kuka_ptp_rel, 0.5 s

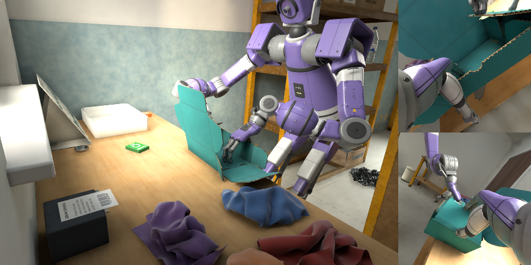R joints 58 40 -29 89 110 -72 -73, 482 -109 841, 2 50 -87, 3 86 50, 61, tips 16 17 125, 21 92 126, 4 95 125, -12 91 121. L joints 47 30 -50 123 2 -83 51, 437 66 752, 4 0 -100, -99 10 -4, 96, tips 15 20 118, 21 -102 125, 4 -111 123, -13 -97 121. Torso joints 383. Base. Camera 1041 740 1155, -50 -80 -33, -85 53 2

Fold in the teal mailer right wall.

R: PTP_REL {A1 2.07, A2 0.47, A3 -1.70, A4 1.93, A5 -2.86, A6 0.31, A7 3.86}
R: GRIP(35.5)
R: SET_thumb({thumb_x -0.7, thumb_y -2.3, thumb_z 0.7})
R: SET_index({index_x 0.2, index_y 1.3, index_z -0.2})
R: SET_middle({middle_x 0.1, middle_y 1.1, middle_z 0.5})
L: SET_thumb({thumb_x 0.4, thumb_y 1.2, thumb_z 0.1})
